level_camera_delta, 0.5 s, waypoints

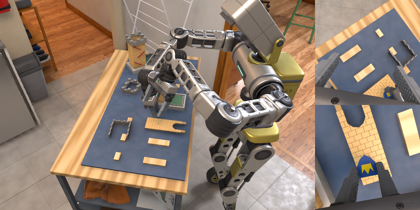R -12 907 895, 19 98 -8, -28 -3 -96, 31. L -19 708 736, -39 89 -24, -53 0 85, 95. Base. Camera 1001, 0 69 72, 100 0 0

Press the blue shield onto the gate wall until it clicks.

R507534491503488500469 L500500500
